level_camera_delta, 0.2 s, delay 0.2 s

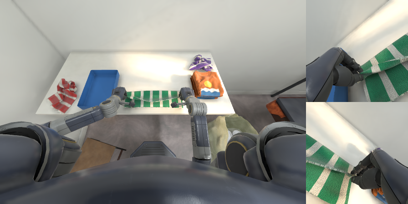R 192 602 362, 0 96 29, 0 -29 96, 0, tips 15 39 125, 22 52 126, 4 51 127, -12 47 122, -27 49 109. L -193 604 367, 0 96 29, 0 29 -96, 0, tips 15 -38 126, 22 -54 127, 4 -53 128, -13 -47 122, -28 -49 109. Base. Head 0 62. Camera 667, 0 88 47, 100 0 0

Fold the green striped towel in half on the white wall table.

R500524468507500500500t502519493i498488496m500494496r500500500l500500500 L501523470507500500499t501478492i498512495m501510495r500500500l500500500 B500500500
